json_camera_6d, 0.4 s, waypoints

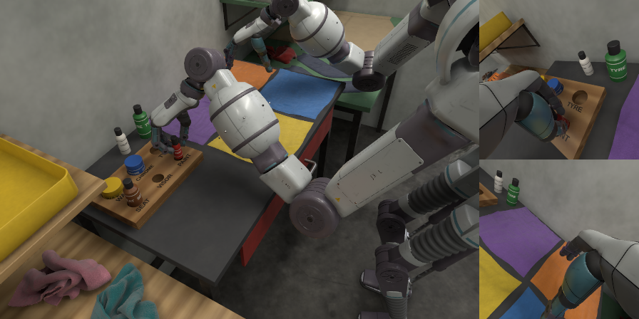R 31 -322 1202, 7 73 68, -95 -16 27, 119, tips 21 -14 152, 30 130 154, 6 130 155. L -183 -47 992, 7 73 68, 91 -32 26, 14, tips 22 -40 153, 30 -72 154, 5 -77 154. Base. Camera 1560, -7 -73 -68
{"right": {"position": [0.031, -0.322, 1.202], "rotation": [-0.299, 0.669, -0.680, -0.952, -0.155, 0.265], "gripper": 0.119, "thumb": [0.021, -0.014, 0.152], "index": [0.030, 0.130, 0.154], "middle": [0.006, 0.130, 0.155]}, "left": {"position": [-0.183, -0.047, 0.992], "rotation": [-0.407, -0.605, 0.685, 0.911, -0.323, 0.256], "gripper": 0.014, "thumb": [0.022, -0.040, 0.153], "index": [0.030, -0.072, 0.154], "middle": [0.005, -0.077, 0.154]}, "base": [0.000, 0.000, 0.000]}

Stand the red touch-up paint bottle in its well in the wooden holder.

{"right": {"position": [0.031, -0.322, 1.202], "rotation": [-0.299, 0.669, -0.680, -0.951, -0.155, 0.266], "gripper": 0.119, "thumb": [0.021, -0.014, 0.152], "index": [0.030, 0.130, 0.154], "middle": [0.006, 0.130, 0.155]}, "left": {"position": [-0.183, -0.042, 0.996], "rotation": [-0.407, -0.609, 0.681, 0.911, -0.328, 0.252], "gripper": 0.000, "thumb": [0.022, -0.049, 0.150], "index": [0.029, -0.069, 0.153], "middle": [0.007, -0.069, 0.152]}, "base": [0.000, 0.000, 0.000]}
